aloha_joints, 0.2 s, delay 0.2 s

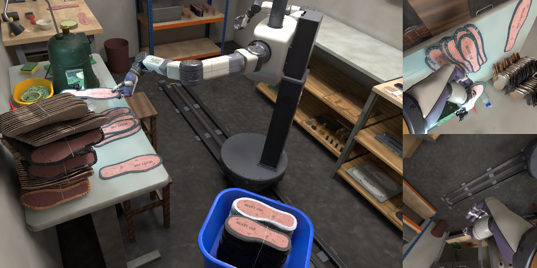R joints 94 108 -93 118 -108 60 30, 446 -571 885, 91 -26 -31, -30 8 -95, 21, tips 15 29 124, 21 65 126, 4 65 126, -13 66 122, -28 67 109. L joints 96 62 -109 83 -143 90 98, 575 633 905, 28 96 10, 8 -13 99, 0, tips 15 -34 124, 20 -50 125, 4 -48 126, -13 -47 122, -28 -49 109. Torso joints 546. Base. Camera -267 1540 1706, 30 -70 -65, -89 -45 6
[1.682, 1.088, -1.908, 1.456, -2.504, 1.578, 1.713, 0.00, 0.015, -0.034, 0.124, 0.020, -0.050, 0.125, 0.004, -0.048, 0.126, -0.013, -0.047, 0.122, -0.028, -0.049, 0.109, 1.637, 1.883, -1.624, 2.067, -1.878, 1.051, 0.531, 0.22, 0.015, 0.029, 0.124, 0.021, 0.065, 0.126, 0.004, 0.065, 0.126, -0.013, 0.066, 0.122, -0.028, 0.067, 0.109, 0.546, 0.000, 0.000, 0.000]

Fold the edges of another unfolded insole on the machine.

[1.695, 1.176, -1.914, 1.585, -2.543, 1.568, 1.706, 0.00, 0.015, -0.046, 0.121, 0.020, -0.046, 0.123, 0.005, -0.044, 0.123, -0.013, -0.047, 0.122, -0.028, -0.050, 0.109, 1.637, 1.884, -1.624, 2.067, -1.878, 1.051, 0.531, 0.22, 0.015, 0.028, 0.124, 0.021, 0.065, 0.125, 0.004, 0.065, 0.126, -0.013, 0.066, 0.122, -0.028, 0.068, 0.109, 0.546, 0.000, 0.000, 0.000]
